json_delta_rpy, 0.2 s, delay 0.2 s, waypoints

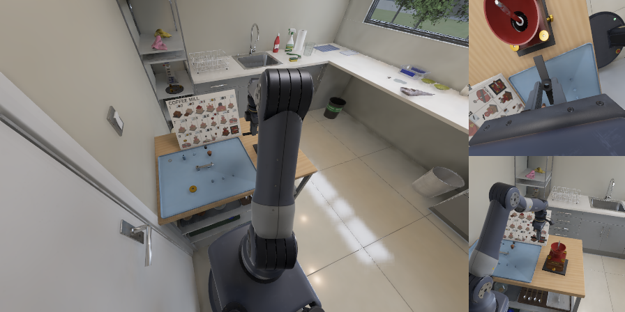R 535 -189 228, -1 0 -100, -99 15 1, 21. Base. Camera 13 124 747, 60 -24 -76, -38 -93 0

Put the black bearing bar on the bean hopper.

{"arm": {"position": {"x": -2.8, "y": -56.9, "z": 21.4}, "rotation": {"roll": -0.3, "pitch": -0.1, "yaw": -4.3}, "grip": 0.09}, "base": {"forward": 0.1, "left": 0.1, "turn_left": 0.0}}
